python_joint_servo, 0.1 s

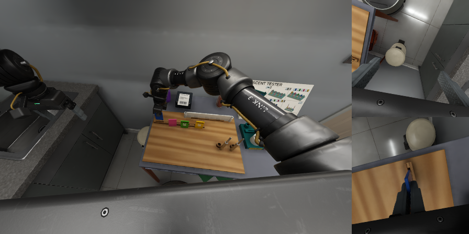R joints 88 -12 -121 58 -52 14 -91, 576 73 109, 4 17 -98, 98 -21 1, 4. L joints 135 56 -130 125 -76 19 150, 415 395 337, 0 0 -100, 4 100 0, 110. Torso joints 887. Base. Camera 122 -5 712, 57 -4 -82, -8 -100 0
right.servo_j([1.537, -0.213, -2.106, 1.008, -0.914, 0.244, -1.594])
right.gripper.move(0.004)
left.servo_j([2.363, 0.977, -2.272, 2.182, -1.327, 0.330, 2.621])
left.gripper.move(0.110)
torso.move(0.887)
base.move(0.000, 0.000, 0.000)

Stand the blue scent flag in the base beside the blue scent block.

right.servo_j([1.595, -0.122, -2.046, 1.149, -0.957, 0.195, -1.500])
right.gripper.move(0.000)
left.servo_j([2.363, 0.975, -2.271, 2.184, -1.327, 0.331, 2.625])
